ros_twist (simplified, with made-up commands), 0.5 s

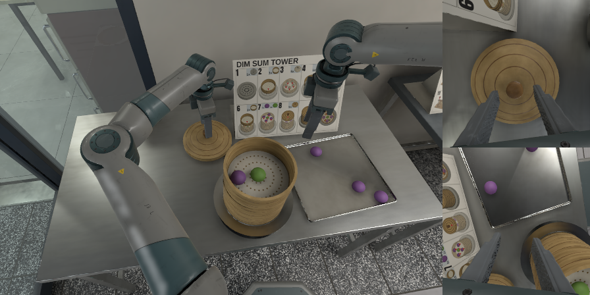R 580 11 250, -1 0 -100, -97 26 1, 53. L 706 317 95, 0 0 -100, -96 -27 0, 58. Base. Camera 122 256 802, 57 1 -82, 0 -100 -1

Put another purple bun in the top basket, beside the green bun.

right_twist: {linear: {x: 0.074, y: -0.112, z: -0.190}, angular: {x: 0.00, y: 0.00, z: -0.34}}
right_gripper: {position: 0.053}
left_twist: {linear: {x: 0.000, y: 0.000, z: 0.000}, angular: {x: 0.00, y: 0.00, z: 0.00}}
left_gripper: {position: 0.058}
cmd_vel: {linear: {x: 0.000, y: 0.000}, angular: {z: 0.000}}
